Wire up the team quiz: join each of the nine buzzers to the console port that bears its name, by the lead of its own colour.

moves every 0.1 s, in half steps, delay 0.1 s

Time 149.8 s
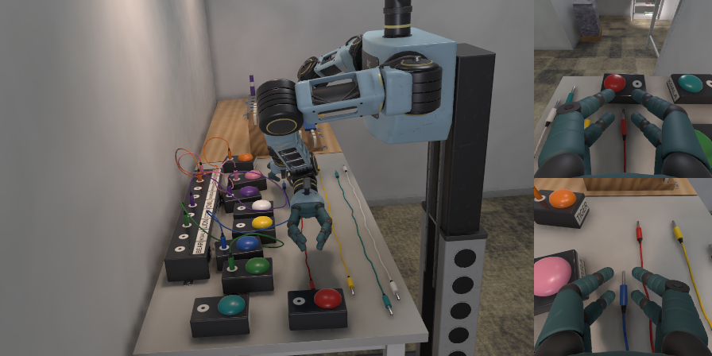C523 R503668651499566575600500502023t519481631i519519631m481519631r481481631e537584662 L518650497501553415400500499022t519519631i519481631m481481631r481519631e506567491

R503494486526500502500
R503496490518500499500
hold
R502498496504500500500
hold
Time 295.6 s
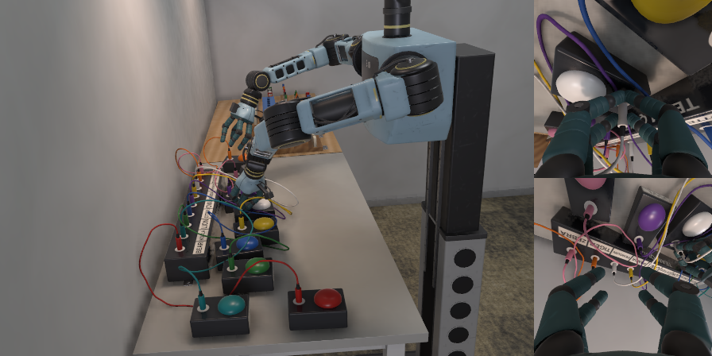C523 R463630634454584470552498415045t519469631i519531631m481530631r481470631e559567675 L472665588469588535426500433000t519507627i519497626m481488630r481511630e509580503

hold
hold
hold
hold
hold
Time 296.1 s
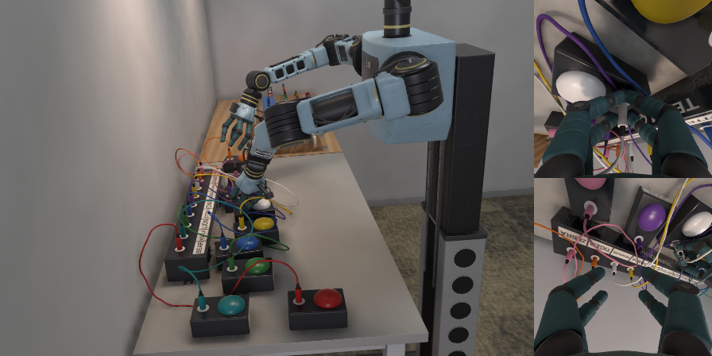C523 R463630634454584470552498415045t519469631i519531631m481530631r481470631e559567675 L472665588469588535426500433000t519507627i519497626m481488630r481511630e509580503

hold
hold
hold
hold
hold
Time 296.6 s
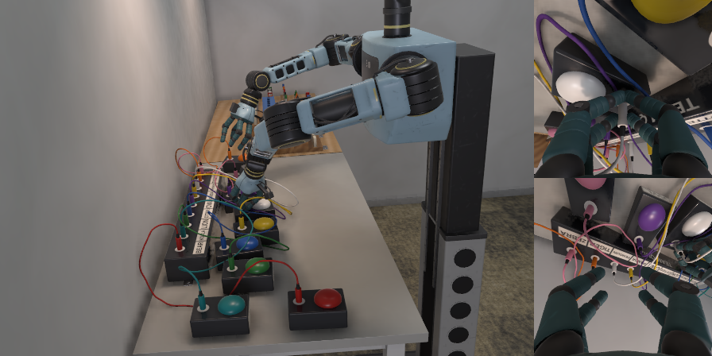C523 R463630634454584470552498415045t519469631i519531631m481530631r481470631e559567675 L472665588469588535426500433000t519507627i519497626m481488630r481511630e509580503

hold
hold
hold
hold
hold
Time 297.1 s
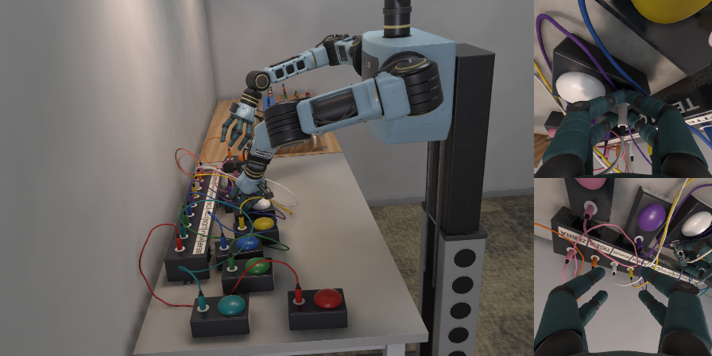C523 R463630634454584470552498415045t519469631i519531631m481530631r481470631e559567675 L472665588469588535426500433000t519507627i519497626m481488630r481511630e509580503

hold
hold
hold
hold
hold
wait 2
